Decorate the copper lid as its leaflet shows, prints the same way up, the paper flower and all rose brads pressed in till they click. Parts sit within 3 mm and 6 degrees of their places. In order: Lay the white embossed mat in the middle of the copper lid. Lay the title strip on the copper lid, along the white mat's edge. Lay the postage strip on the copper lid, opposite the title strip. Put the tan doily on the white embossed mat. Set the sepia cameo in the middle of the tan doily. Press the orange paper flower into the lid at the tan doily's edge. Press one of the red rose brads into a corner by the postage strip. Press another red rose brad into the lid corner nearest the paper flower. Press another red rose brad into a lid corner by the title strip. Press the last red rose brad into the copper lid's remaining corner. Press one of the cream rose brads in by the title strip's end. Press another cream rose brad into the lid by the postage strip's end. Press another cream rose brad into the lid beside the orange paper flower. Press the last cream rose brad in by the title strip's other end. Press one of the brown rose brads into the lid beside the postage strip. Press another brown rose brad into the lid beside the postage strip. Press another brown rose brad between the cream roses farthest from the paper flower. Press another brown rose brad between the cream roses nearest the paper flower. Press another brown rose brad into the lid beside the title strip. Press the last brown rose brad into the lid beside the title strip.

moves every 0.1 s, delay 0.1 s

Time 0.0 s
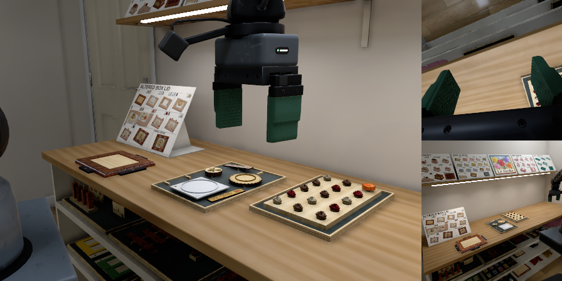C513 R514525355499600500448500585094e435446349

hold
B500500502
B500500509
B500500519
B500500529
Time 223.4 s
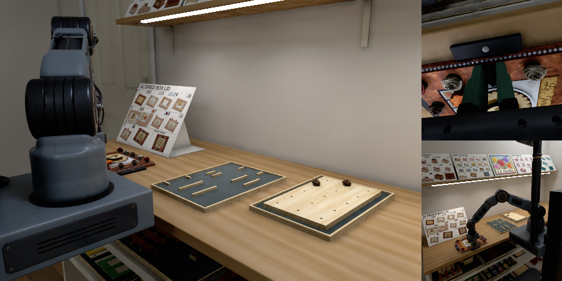C513 R398590541500600499432501573015e415486478

hold
hold
R500498500
R500490500
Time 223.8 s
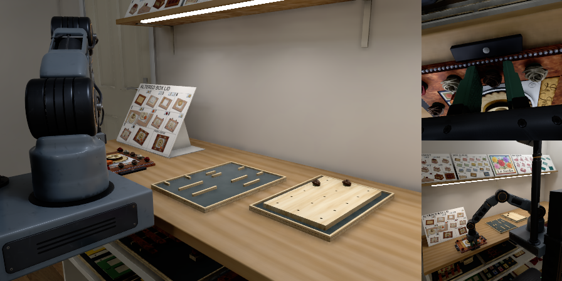C513 R398591540500600499432501573030e415486478

R503482500
R514481496
R527485491501499499500
R539492486
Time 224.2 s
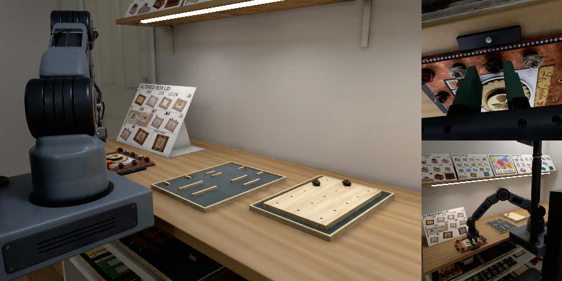C513 R402584539501600499432501573030e418479475

R548497484501499498500
R552500483502499498500
R552500482502498498500
R552499482501498498500
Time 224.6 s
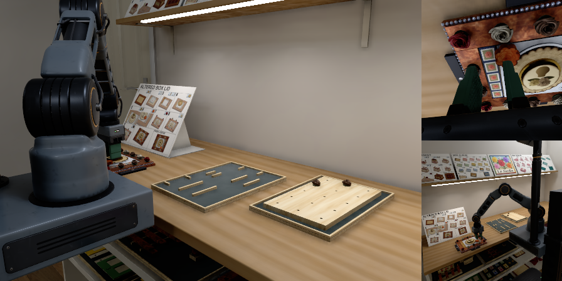C513 R422583533503600502431500572030e428472471

R552499482501499498500
R552500482501499498500
R551500483502499498500
R551500483502498498500
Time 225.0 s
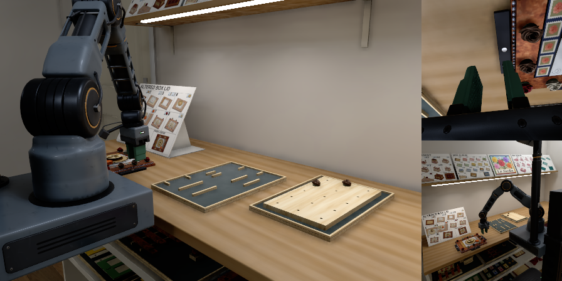C513 R447582524505600505429500570030e439468467

R552499482501498498500
R552499482501499498500
R551499483502499498500
R552500483502499498500
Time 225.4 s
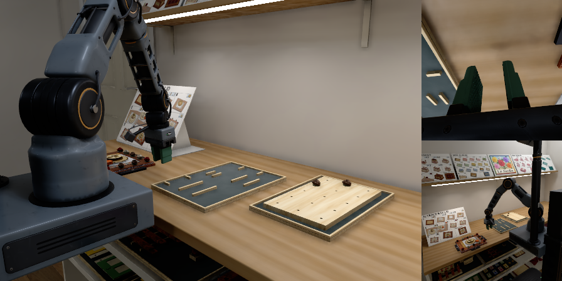C513 R467582518506600507427500569030e449466462

R552500483501499497500
R552500482501499497500
R552499482502498498500
R552499483
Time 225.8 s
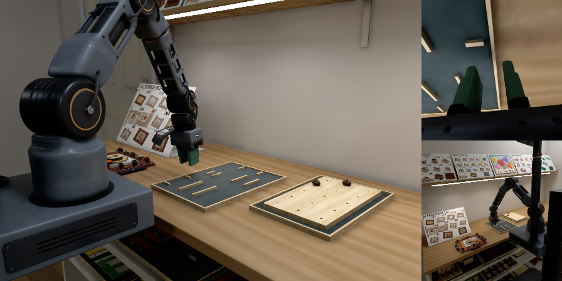C513 R492582510509599511426500567030e460467458

R551500483501499498500
R551500483502499497500
R551499483502499498500
R552499483501498498500
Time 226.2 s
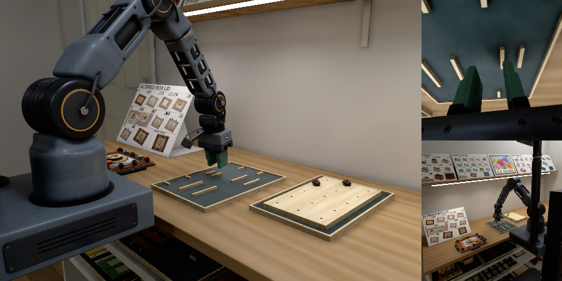C513 R511582504511599513425500566030e471469454

R552500482501498498500
R551500482502499498500
R552499483502499498500
R552499483502499498500
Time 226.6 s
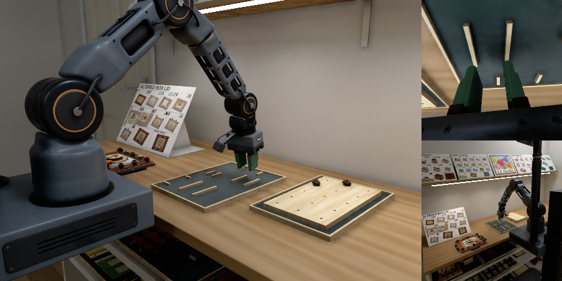C513 R534582497513598516423500564030e481475449

R551500483502499498500
R551500482502499498500
R551499482502499498500
R549499483501499498500
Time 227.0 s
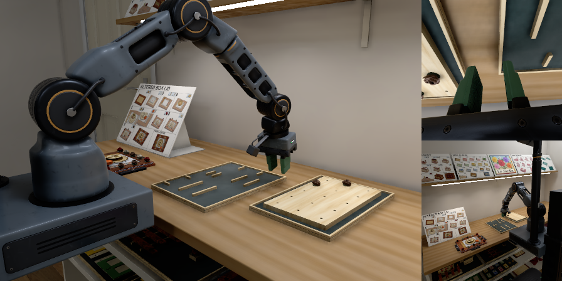C513 R556582489514597519422499562030e492484444

R546499485501498498500
R538500487
R529500490501499499500
R515500495501500499500
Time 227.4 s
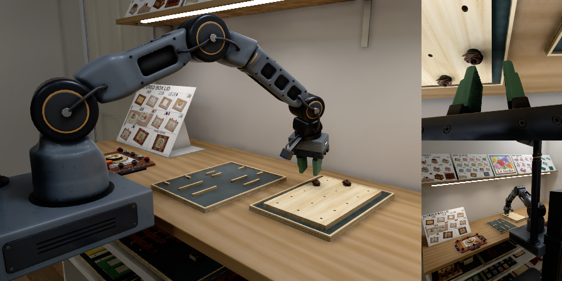C513 R576581483515597521420499560030e499495441

R505500499
hold
hold
R500508500
